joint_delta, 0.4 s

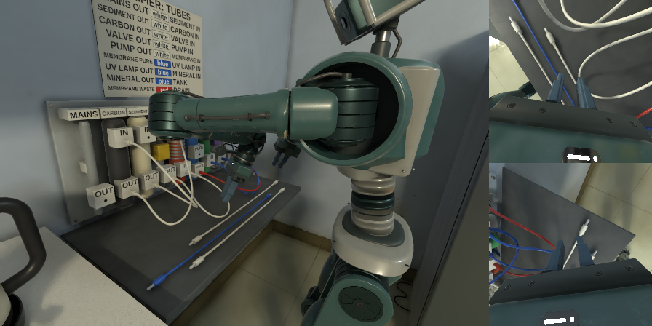R joints 45 84 -68 134 -132 64 -67, 376 -321 106, 42 -1 -91, -73 -59 -33, 24. L joints 86 20 -107 117 -114 97 -32, 375 93 104, 26 32 -91, 74 -67 -2, 24. Torso joints 484. Base. Camera -9 631 427, 49 -82 -30, -85 -52 4

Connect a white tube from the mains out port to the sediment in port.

R507396479470463688652500 L468570487505498508609500 B500500500
